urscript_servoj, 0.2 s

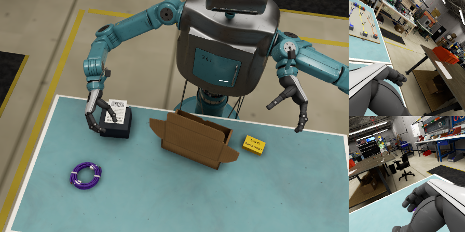R joints 35 54 -11 107 69 -52 66, 590 -284 182, 29 81 -51, 93 -37 -6, 41, tips 15 19 124, 21 75 126, 4 76 125. L joints 126 60 -74 140 -122 115 5, 475 287 419, 95 -20 -22, -11 -93 35, 96, tips 15 12 123, 21 -106 124, 4 -106 125. Torso joints 253. Base. Camera 1164 132 1365, -51 -15 -85, -36 93 5
servoj([0.6147, 0.9451, -0.1841, 1.8629, 1.2079, -0.9086, 1.1542]) # right
rq_move(145) # right
set_thumb([0.015, 0.019, 0.124]) # right
set_index([0.021, 0.075, 0.126]) # right
set_middle([0.004, 0.076, 0.125]) # right
servoj([2.2041, 1.0538, -1.2926, 2.4455, -2.1242, 2.0095, 0.0809]) # left
rq_move(0) # left
set_thumb([0.015, 0.012, 0.123]) # left
set_index([0.021, -0.106, 0.124]) # left
set_middle([0.004, -0.106, 0.125]) # left
set_torso([0.253])
set_base([0.000, 0.000, 0.0000])

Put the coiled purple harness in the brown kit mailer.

servoj([0.7483, 0.8755, -0.3034, 1.7557, 0.9707, -0.9938, 1.2663]) # right
rq_move(139) # right
set_thumb([0.015, 0.017, 0.124]) # right
set_middle([0.004, 0.075, 0.125]) # right
servoj([2.2039, 1.0546, -1.2924, 2.4454, -2.1243, 2.0084, 0.0801]) # left
